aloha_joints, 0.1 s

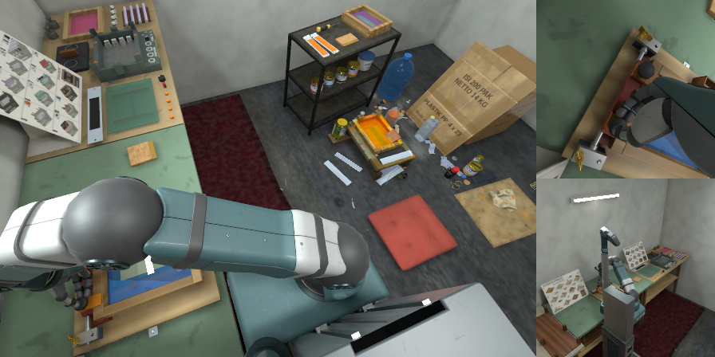R joints -71 50 79 51 85, 219 575 72, -58 14 -80, 78 -19 -60, 14, tips 15 35 123, 23 63 125, 6 64 124. Torso joints 695. Base. Camera 3 149 766, 47 -18 -87, -35 -94 0
[-1.243, 0.877, 1.380, 0.883, 1.484, 0.15, 0.015, 0.035, 0.123, 0.023, 0.063, 0.125, 0.006, 0.064, 0.124, 0.695, 0.000, 0.000, 0.000]

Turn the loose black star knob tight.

[-1.248, 0.872, 1.392, 0.878, 1.529, 0.00, 0.017, 0.037, 0.122, 0.023, 0.061, 0.124, 0.006, 0.060, 0.123, 0.695, 0.000, 0.000, 0.001]
